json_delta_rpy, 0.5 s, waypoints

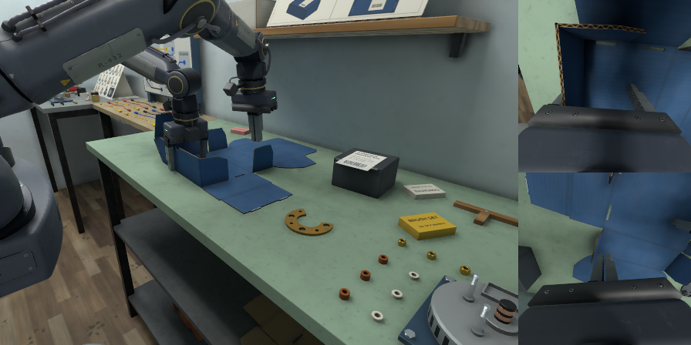R 648 -105 97, 11 0 -99, -31 95 -3, 3. L 513 41 15, 1 11 -99, 100 -4 1, 90. Base. Camera 120 -695 315, 62 68 -38, 74 -67 0

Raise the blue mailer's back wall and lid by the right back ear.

{"right": {"position": {"x": 4.1, "y": -12.1, "z": -0.4}, "rotation": {"roll": -3.0, "pitch": 2.5, "yaw": 42.1}, "grip": 0.78}, "left": {"position": {"x": -2.3, "y": 0.0, "z": -10.3}, "rotation": {"roll": 0.1, "pitch": 2.3, "yaw": -0.4}}, "base": {"forward": 0.0, "left": 0.1, "turn_left": 0.0}}
